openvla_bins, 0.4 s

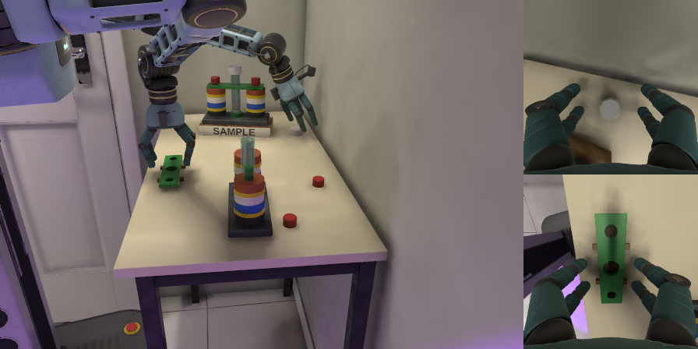R -211 -38 944, 0 90 44, 99 -5 11, 62, tips 18 -39 131, 19 39 131, -19 39 131, -19 -39 131. L 116 -161 1187, 41 76 51, 31 42 -86, 80, tips 19 48 131, 19 -49 131, -19 -48 131, -19 49 131. Base. Camera 424, 0 -90 -44

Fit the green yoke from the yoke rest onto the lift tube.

128 143 135 128 128 128 119 128 132 128 128 123 128 128 124 128 128 132 128 128 128 128 128 128 128 183 128 128 128 128 128 128 128 128 128 128 128 128 128 128 128
